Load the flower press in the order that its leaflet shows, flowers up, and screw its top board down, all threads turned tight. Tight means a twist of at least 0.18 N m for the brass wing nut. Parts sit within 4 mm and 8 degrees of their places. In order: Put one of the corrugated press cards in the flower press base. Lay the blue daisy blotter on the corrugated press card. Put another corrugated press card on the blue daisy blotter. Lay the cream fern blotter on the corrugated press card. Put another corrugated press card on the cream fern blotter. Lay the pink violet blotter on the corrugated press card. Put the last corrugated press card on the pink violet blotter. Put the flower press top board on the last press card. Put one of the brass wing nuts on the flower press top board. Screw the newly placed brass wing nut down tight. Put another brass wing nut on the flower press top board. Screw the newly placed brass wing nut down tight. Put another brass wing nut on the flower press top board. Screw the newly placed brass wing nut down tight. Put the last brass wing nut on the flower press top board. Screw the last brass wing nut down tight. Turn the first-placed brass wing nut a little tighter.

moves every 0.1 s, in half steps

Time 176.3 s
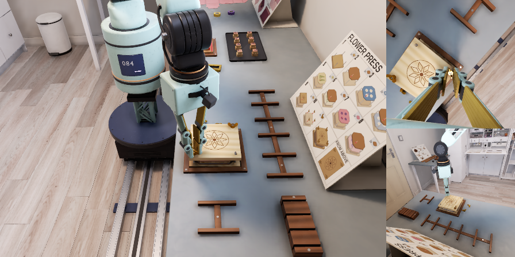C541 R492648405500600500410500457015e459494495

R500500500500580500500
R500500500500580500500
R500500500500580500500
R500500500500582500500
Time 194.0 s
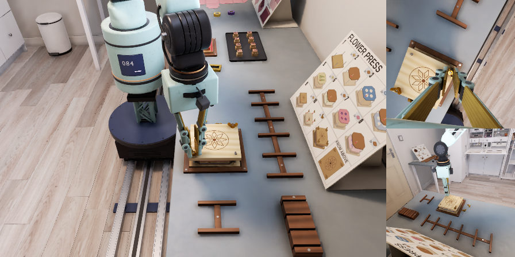C541 R492648405500600500402500479014e459494495

R500500500500580500500
R500500500500580500500
R500500500500580500500
R500500500500580500500
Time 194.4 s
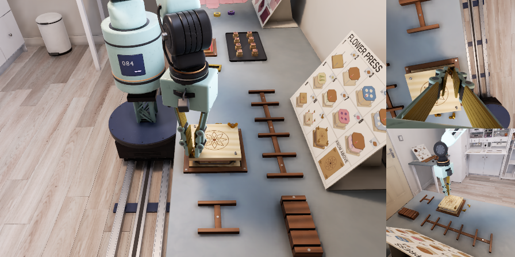C541 R492648405500600500405500532014e459494495

R500500500500580500500
R500500500500582500500
R500500500500582500500
R500500500500580500500
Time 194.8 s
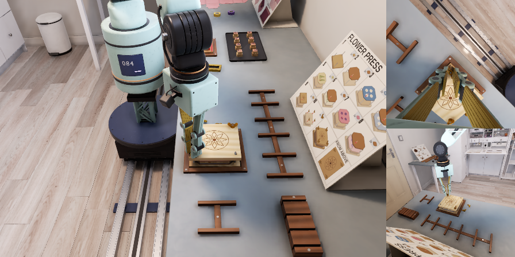C541 R492648405499600500442500581014e459494495

R500500500500580498500
R500500500500580498500
R498500500500580500500
R500500500500580502500
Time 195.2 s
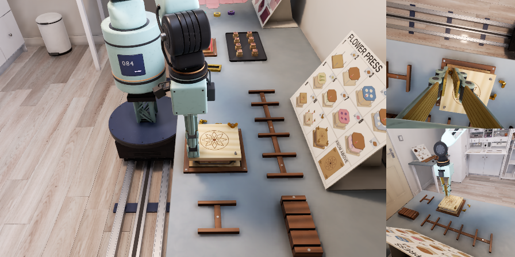C541 R492648405500600500507500600014e459494495

R500500500500580500500
R500500500500580500500
R500500500500580500500
R500500500500580500500
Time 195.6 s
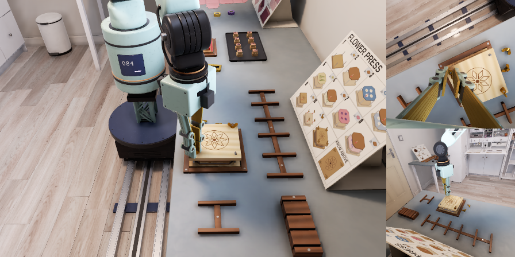C541 R492648405500600500563500578014e459494495

R500500500500572500500
R500500500500540500500
hold
R500500500500500500500
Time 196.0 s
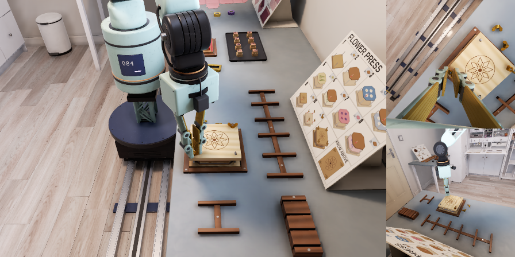C541 R492648405500600500585500553014e459494495

hold
R500500500500490500523
R500500500500458500500
R500500500500430500500
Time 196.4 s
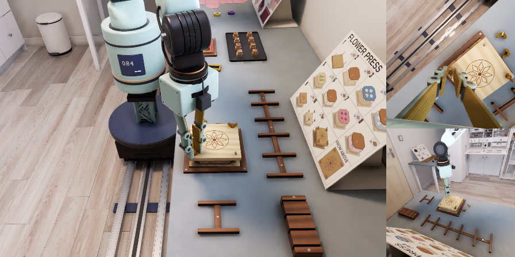C541 R492648405500600500572500570026e459494495

R500500500500420500500
R500500500500420500500
R500500500500418500500
R500500500500418500500
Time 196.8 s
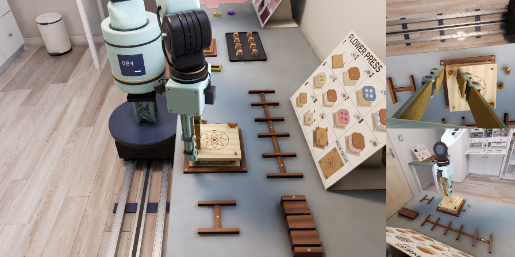C541 R492648405500600500518500598037e459494495

R500500500500420500500
R500500500500420500500
R500500500500418500500
R500500500500420500500
